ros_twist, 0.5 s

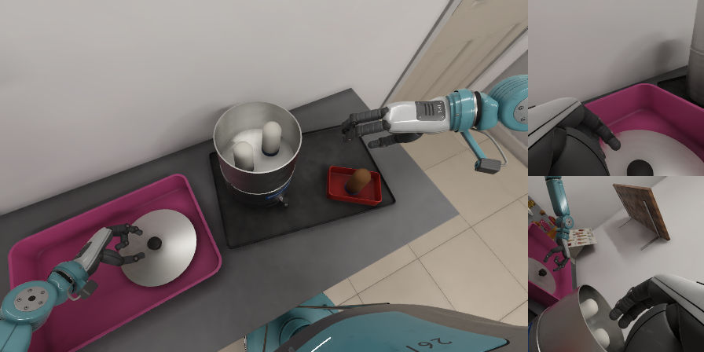R 419 -165 325, 33 34 -88, 28 86 43, 54, tips 15 12 124, 21 81 126, 4 81 125. L 431 362 84, -2 -56 -83, -100 2 0, 27, tips 15 -18 124, 15 -76 125, 7 -44 74. Base. Camera 227 112 707, 41 -16 -90, -32 -95 2

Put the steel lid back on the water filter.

right_twist: {linear: {x: 0.000, y: 0.000, z: 0.000}, angular: {x: 0.00, y: 0.00, z: 0.00}}
right_gripper: {position: 0.054}
right_thumb: {thumb_x: 0.000, thumb_y: 0.000, thumb_z: 0.000}
right_index: {index_x: 0.000, index_y: 0.000, index_z: 0.000}
right_middle: {middle_x: 0.000, middle_y: 0.000, middle_z: 0.000}
left_twist: {linear: {x: 0.001, y: -0.037, z: -0.069}, angular: {x: 0.00, y: 0.00, z: 0.00}}
left_gripper: {position: 0.017}
left_thumb: {thumb_x: 0.000, thumb_y: -0.003, thumb_z: 0.003}
left_index: {index_x: 0.001, index_y: 0.007, index_z: 0.003}
left_middle: {middle_x: 0.000, middle_y: 0.000, middle_z: 0.003}
cmd_vel: {linear: {x: 0.000, y: 0.000}, angular: {z: 0.000}}
